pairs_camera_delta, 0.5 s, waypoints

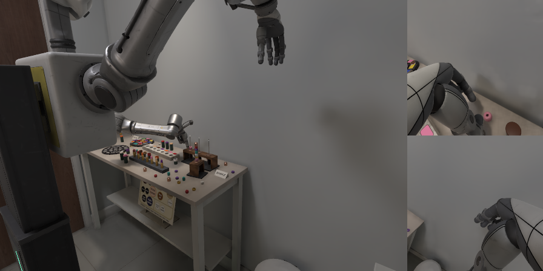R 211 -251 723, 2 96 27, 62 -23 75, 104, tips 9 -10 133, 25 112 135, 7 113 135, -11 113 131. L -103 67 1387, 35 87 34, 26 26 -93, 13, tips 16 -30 123, 18 -72 123, 7 -47 80, -11 -44 71. Base. Camera 1298, -2 -96 -27

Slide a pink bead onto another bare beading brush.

R: position x=+0 y=+0 z=+0 rotation rx=+0.0 ry=+0.0 rz=-0.1 | L: position x=+17 y=+53 z=+21 rotation rx=+0.1 ry=-0.1 rz=-0.1 thumb thumb_x=+0 thumb_y=+0 thumb_z=+0 index index_x=+0 index_y=+0 index_z=+0 middle middle_x=+0 middle_y=+0 middle_z=+0 ring ring_x=+0 ring_y=+0 ring_z=+1 | base forward=+0 left=+0 turn_left=+0.0
